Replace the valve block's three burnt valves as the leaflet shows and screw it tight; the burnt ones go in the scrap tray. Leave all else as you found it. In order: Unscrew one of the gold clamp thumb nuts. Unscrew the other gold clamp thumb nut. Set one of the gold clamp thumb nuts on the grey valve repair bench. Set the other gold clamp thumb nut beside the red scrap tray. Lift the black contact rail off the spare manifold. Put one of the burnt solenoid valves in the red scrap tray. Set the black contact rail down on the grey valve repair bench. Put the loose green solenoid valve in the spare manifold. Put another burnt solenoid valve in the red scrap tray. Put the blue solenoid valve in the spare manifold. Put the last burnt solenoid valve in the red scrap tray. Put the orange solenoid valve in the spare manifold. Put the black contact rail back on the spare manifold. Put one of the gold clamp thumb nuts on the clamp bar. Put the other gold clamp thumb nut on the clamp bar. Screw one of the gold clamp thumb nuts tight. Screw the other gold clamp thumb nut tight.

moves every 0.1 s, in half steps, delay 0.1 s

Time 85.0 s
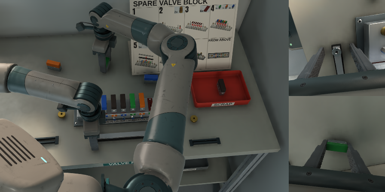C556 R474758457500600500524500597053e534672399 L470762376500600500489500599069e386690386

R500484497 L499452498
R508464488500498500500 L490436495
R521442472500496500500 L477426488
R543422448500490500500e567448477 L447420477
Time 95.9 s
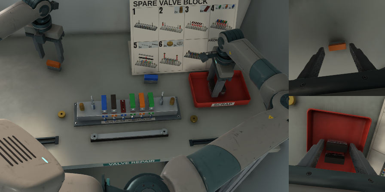C556 R582757432500600500489500599070e602672351 L422748455500600500597500475069e371679386

R499444498
R489450499500494500500
R474468501500484500500
R444484505500464500500
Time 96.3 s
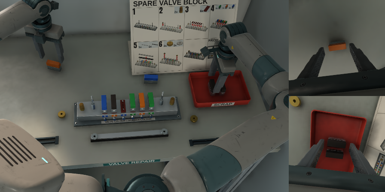C556 R581749432500600500488500599070e602670350 L422748455500600500597500475069e371679386

R405492512500438500500
R368496518499412498500e457492563
R342496521500394500500e446490575
R328498523500384500500e433490585
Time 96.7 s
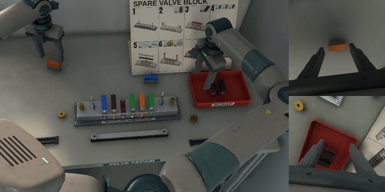C556 R566748435500600500455500589070e599669355 L422748455500600500597500475069e371679386

R322498522500380500500e426490586
R325498523500382500500
R334496521500388500500
R360496517500406500500
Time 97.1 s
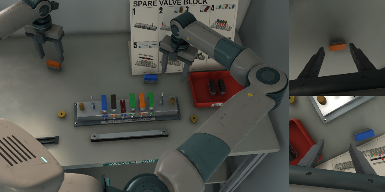C556 R538748439500600499409501542070e588667368 L422748455500600500597500475069e371679386

R393496513501428502500
R433498507501454502500
R466498503
hold
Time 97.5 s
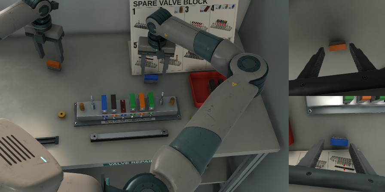C556 R522748441500600500400500504070e578667377 L422748455500600500597500475069e371679386

hold
hold
R497508497
R497522497
R499538496500498500500
